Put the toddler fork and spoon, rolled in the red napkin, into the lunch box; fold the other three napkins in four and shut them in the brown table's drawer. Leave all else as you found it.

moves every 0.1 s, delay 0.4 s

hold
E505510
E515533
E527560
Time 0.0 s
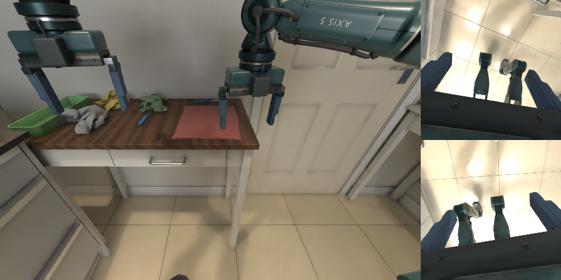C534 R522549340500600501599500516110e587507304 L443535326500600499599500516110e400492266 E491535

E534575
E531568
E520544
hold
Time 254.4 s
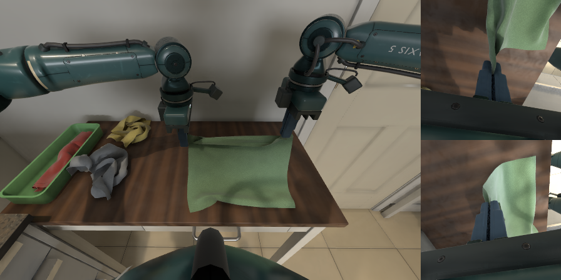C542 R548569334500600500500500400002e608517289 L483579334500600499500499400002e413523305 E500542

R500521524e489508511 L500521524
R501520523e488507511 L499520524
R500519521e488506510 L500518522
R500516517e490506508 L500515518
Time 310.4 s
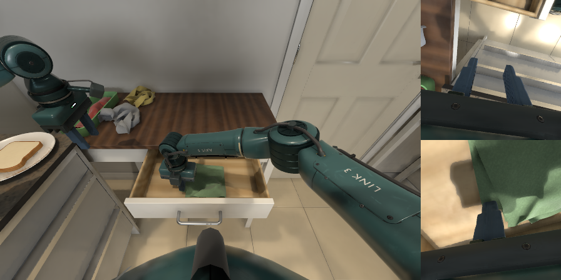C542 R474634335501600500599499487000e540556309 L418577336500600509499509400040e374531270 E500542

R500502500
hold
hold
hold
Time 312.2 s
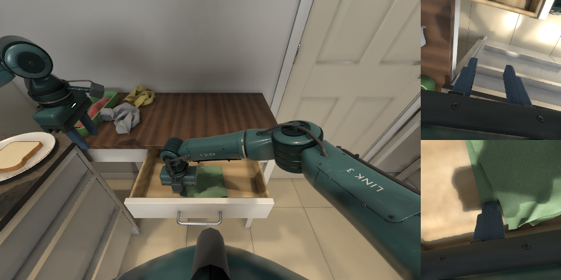C542 R475636331500600501600500497000e542556310 L418577336500600509499509400040e374531270 E500542

R501502497500497500500
hold
hold
hold
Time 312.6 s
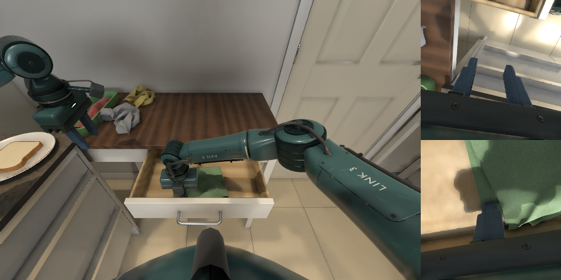C542 R475636329500600501600500503000e544556310 L418577336500600509499509400040e374531270 E500542

R500497499
R499491500
R498486502
R499484503500500500510
R501484506499501500500
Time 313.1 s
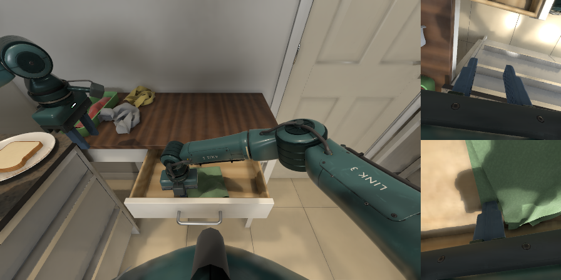C542 R476636328500600501600500505000e544556310 L418577336500600509499509400040e374531270 E500542

R502484511499501500520
R503484517500501500500
R504483520500502500513
R505484520
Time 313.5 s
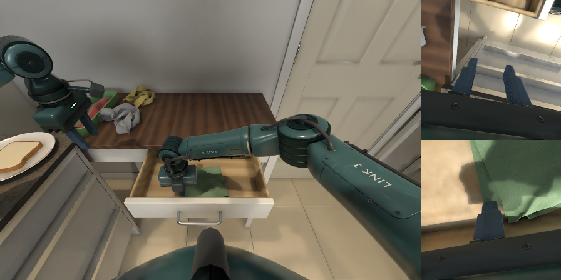C542 R475631328500600501600500505000e544553311 L418577336500600509499509400040e374531270 E500542

R505485520500502500511
R504488517500502500500
R503491513
R502496507500501500500
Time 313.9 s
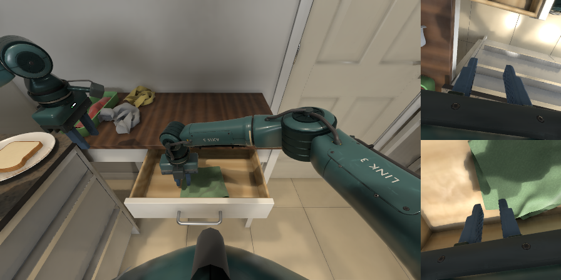C542 R476623335500600500600500503029e545549311 L418577336500600509499509400040e374531270 E500542

hold
R500500500
hold
R500500500500501500507 L500501500499499500496
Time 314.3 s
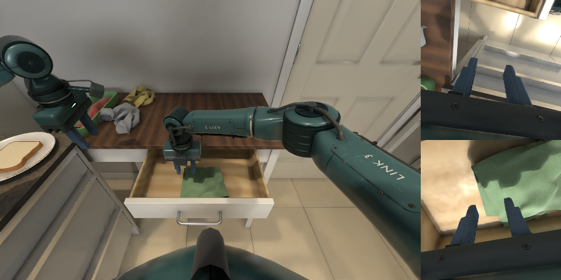C542 R478618342500600500600500501040e545547312 L418577336500600509499509400040e374531270 E500542

R502500500499507501500 L501501500499495499500
R505501500499513502510 L503502500498491498495
R508501499499515502500 L505503500498489498500
R510501499499515502507 L506504499498488497496
R511501500499515502500 L507504499498488497500e502497503
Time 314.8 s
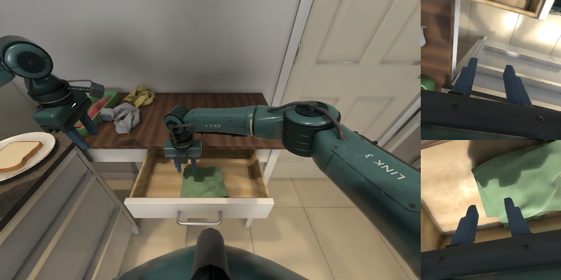C542 R479618343500600500600500499044e545547312 L418577336500600508500508400037e374531271 E500542

R512502500499516502507 L507504500498489497497
R514502499499516502500 L508505501498489497500
R515502499499516502507 L509506500498489497496
R516501500499515502500 L509506500498489498500
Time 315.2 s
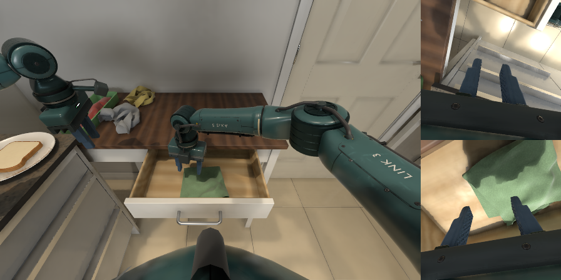C542 R482618343497600498598503479061e550547312 L420578335503600505516505401028e374532272 E500542

R516501499498515502506 L509506500498488498496
R515502499498516502500 L509506500498488497500
R515502500499516502508 L510506500498489497496
R515502500499515501500 L510507500498489497500
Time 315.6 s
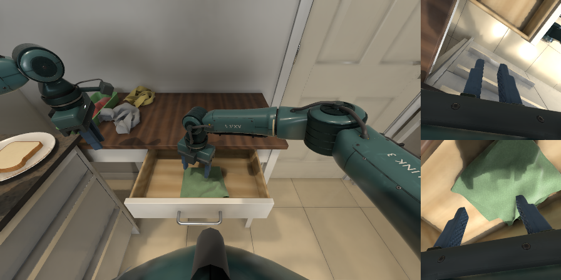C542 R488619342493600498589505455076e558547312 L423581335506600503533501405021e375531273 E500542

R515502500499515501506 L510507501498489497497
R513503500499515502500 L510506501498489497500
R512503500499515502500 L510507500498488497500
R511504499498513502500 L511508500497487497500
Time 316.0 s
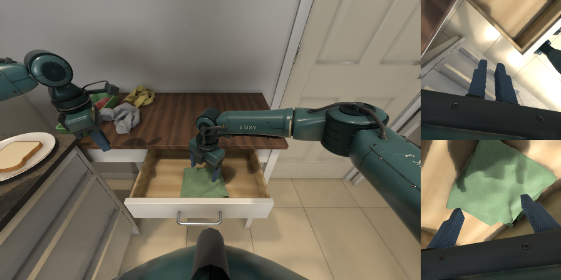C542 R494619342489599498576507435090e566548312 L427583335509600501549496413013e376532275 E500542

R509505500497510502500 L512509500497486497500
R508507500497509502500 L514511501497485496500
R509508500497509502500 L515512501497485496497e504501506
R509509499497508502500 L516512501496486496500
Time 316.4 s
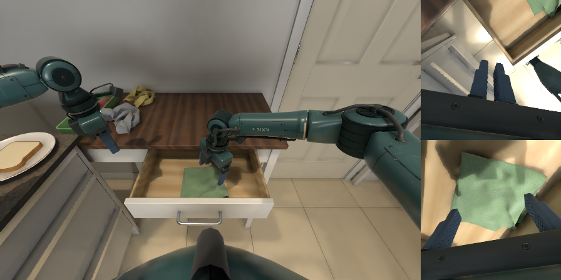C542 R500621342487599500559508420096e573548311 L432586335513599500563491423010e377533277 E500542

R509509499497509503500 L516512502497486496500
R508510499498509502500 L515513501497485496500
R507510499498509502500 L515513501497485496495
R506509500497509502500 L514511501497485496500
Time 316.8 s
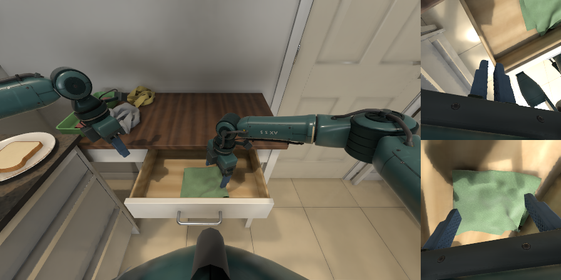C542 R504624342483599497546506411096e578550309 L438591336519598499578484439006e379535279 E500542

R506507500497509502500 L512510501497485496500
R505506500497509502500 L510508501497486496500
R503505500497508502500 L508506501497487497500
R502502500 L505503501498491498500
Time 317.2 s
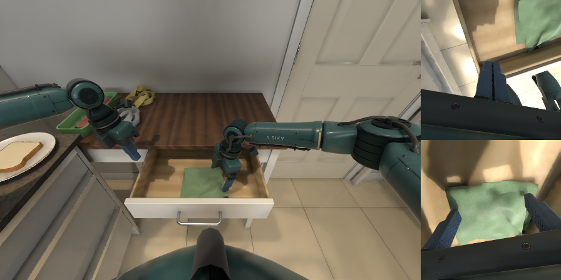C542 R508628342479598496533504406096e582553308 L445597336525597498588477459000e380537282 E500542

R501501499500501501500 L501501500499497499500
R500500500
R500500500
hold
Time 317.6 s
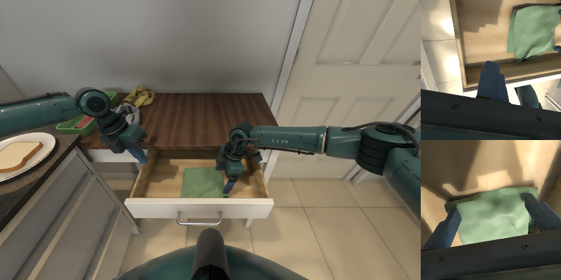C542 R510631342475597495521500402096e584555306 L449601337530595500594471480000e381539283 E500542

R499504500
R499508500
R499510500
R499508500500501500500
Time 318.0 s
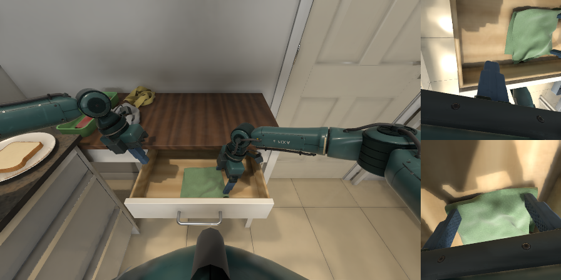C542 R510631342474597495520500402096e585556306 L449601337531595500594470483000e381539283 E500542

R500505500
R500502500
hold
hold
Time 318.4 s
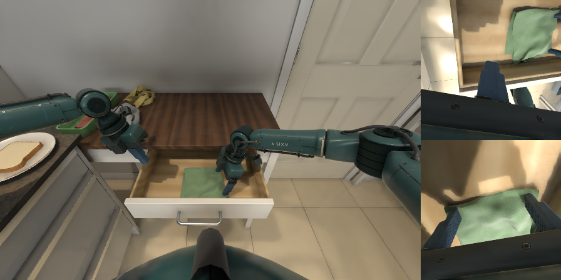C542 R510634342474597495520500402096e584557306 L449601337531595500594470483000e381539283 E500542

hold
R499502500
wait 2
R500501500
R500502500
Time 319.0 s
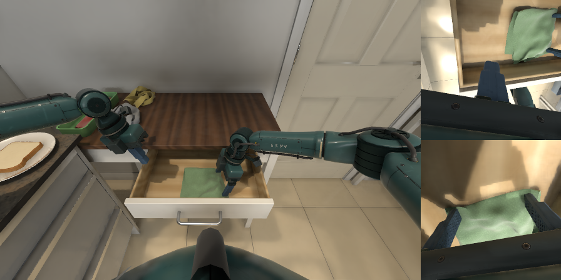C542 R510635342474597495519500402096e583558306 L449601337531595500594470483000e381539283 E500542

R499503500
hold
hold
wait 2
R500502499499502499500
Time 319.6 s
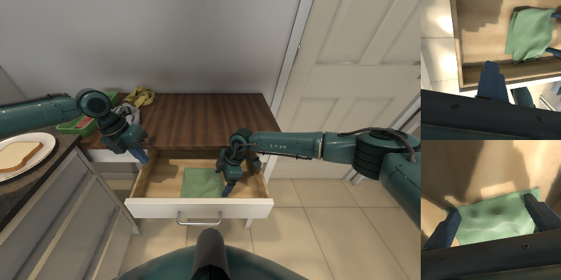C542 R509635342474597495519500402096e583558306 L449601337531595500594470483000e381539283 E500542

R500503499499505499500
R499503500499505500500
R500503500499505500500
R500503500499506500500
R500503500499506499500
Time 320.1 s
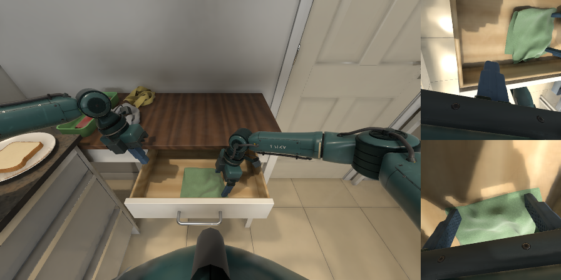C542 R509635342475597496517501401096e583558306 L449601337531595500594470483000e381539283 E500542

R500503500499505499500
R500503499499505500500
R500503499499506500500
R500503500499506499500
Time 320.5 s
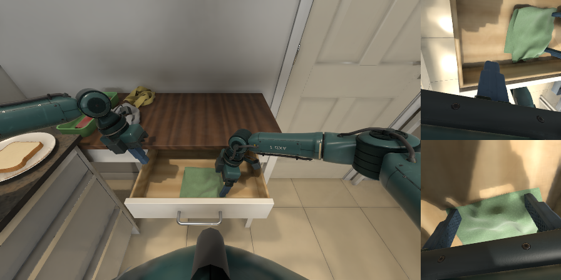C542 R508635342474597498509501400096e583558306 L449601337531595500594470483000e381539283 E500542

R500503500499505499500
R500503500499504500500
R501503499499503500500
hold
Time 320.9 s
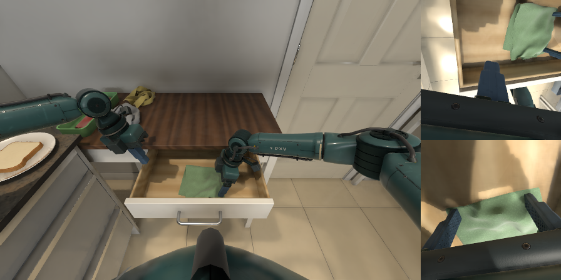C542 R508635342474597500501501400096e583558306 L449601337531595500594470483000e381539283 E500542

hold
L502501500
R501504499 L507506500499499499500
L513513500e506502508
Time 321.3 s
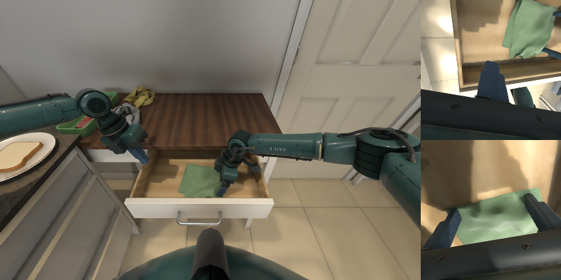C542 R508635343474597501497501400096e583558306 L449601337531595500594470483000e381539283 E500542

L519520500498498499500e510504512
L524524500498498499500
L527529499498498499500
L528530499499498499500
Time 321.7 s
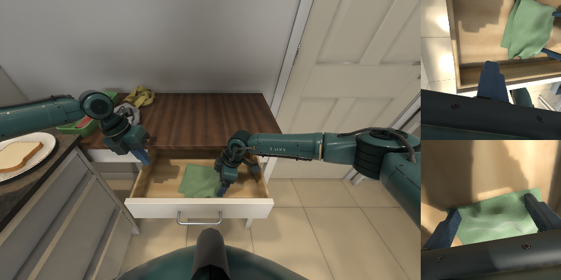C542 R508636343474597501497501400096e583558306 L451603337531595499594469484000e381540284 E500542

L526530499499498499500
L522530499499498499500
L517530499499499499500
L514530498e512511508
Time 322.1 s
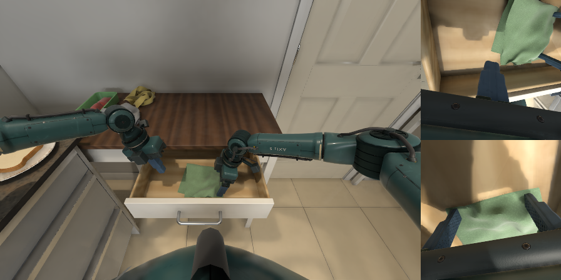C542 R508635343474597501497501400096e583558306 L462614336533594497594467488000e387543290 E500542

L511527498
L508522499
L504514499
hold
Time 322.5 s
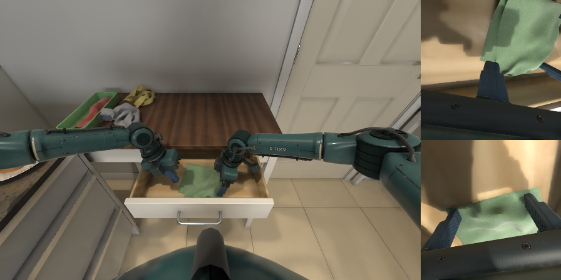C542 R508635343474597501497501400096e583558306 L471627335534594496594466490000e394550295 E500542

hold
hold
L499501500
L499503499
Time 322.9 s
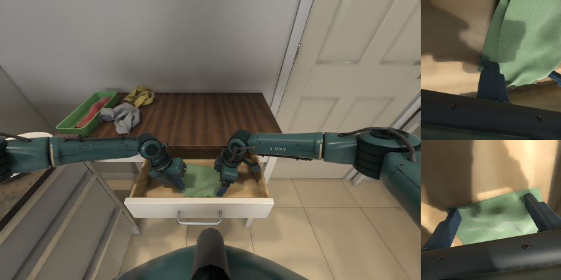C542 R508635343474597501497501400096e583558306 L474635335534594496593466490000e398554297 E500542

L498505499500499500500
L498504499
L499502499
L500501500
hold
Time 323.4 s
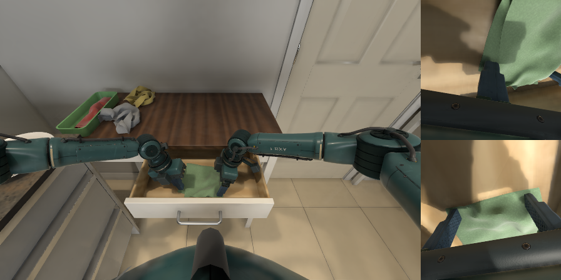C542 R508635343474597501497501400096e583558306 L474635334534594496593466490000e398554297 E500542

hold
hold
L500501500
L501502500
hold
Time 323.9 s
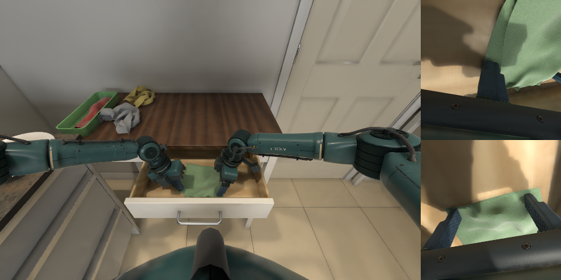C542 R508635343474597501497501400096e583558306 L473636334534594497594466491000e397555297 E500542

L501502501
hold
L500503500
hold
hold
